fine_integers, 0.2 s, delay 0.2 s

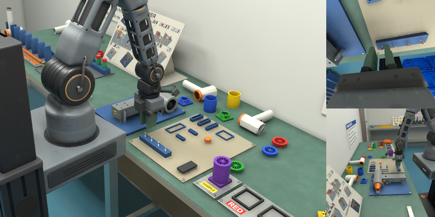R 343 -31 69, 1 0 -100, -11 -99 0, 20. Base. Camera -519 -899 787, 64 60 -48, 70 -72 4
34301,-3079,6889,-31348,1747,-96,2037,0,0,0

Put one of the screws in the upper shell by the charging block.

34224,-3215,5512,-31358,1673,-60,1954,1,0,0
